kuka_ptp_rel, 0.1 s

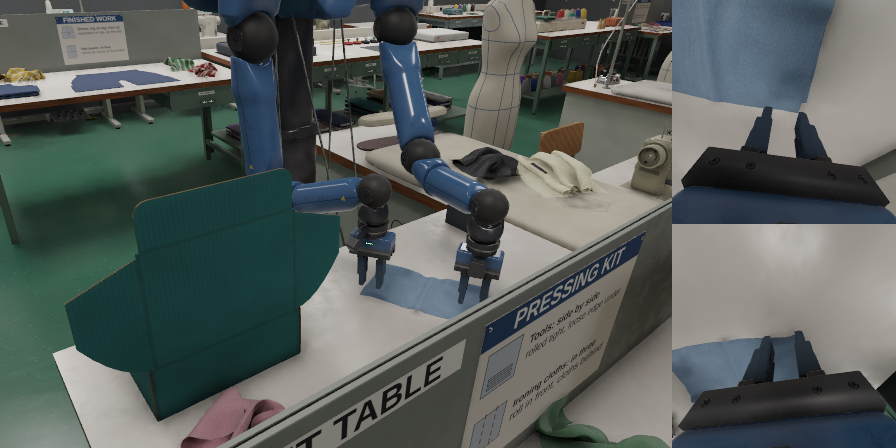R joints -18 -1 113 -1 -109 -104, 413 -110 58, 5 -1 -100, -85 -53 -4, 31. L joints -19 32 66 2 -96 -39, 599 27 58, 3 -5 -100, 85 52 0, 34. Torso joints 698. Base. Camera 1158 -789 724, -70 54 -46, 60 80 3

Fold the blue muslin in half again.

; hold
